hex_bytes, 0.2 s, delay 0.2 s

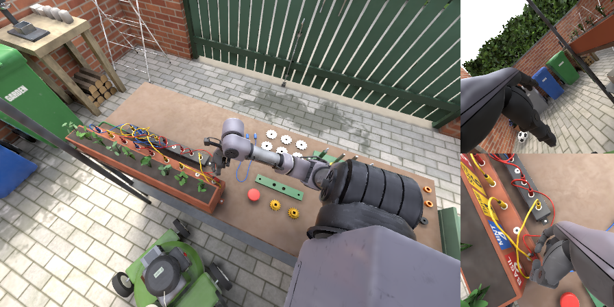R -60 679 291, -18 68 -71, -19 69 70, 5, tips 15 32 108, 22 61 109, 5 43 74, -11 40 66, -27 38 59. L -374 644 -237, -50 83 24, 66 54 -52, 96, tips 15 12 123, 26 -105 124, 5 -106 125, -16 -106 122, -40 -102 103. Base. Head -63 60. Camera 782, 0 87 50, 100 0 0

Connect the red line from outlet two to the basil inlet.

82B83D88C81F8638E8F34800800800800800800800800800800800800800800800800800800800800800000800800800800800800800800800800800800800800800800800800800800
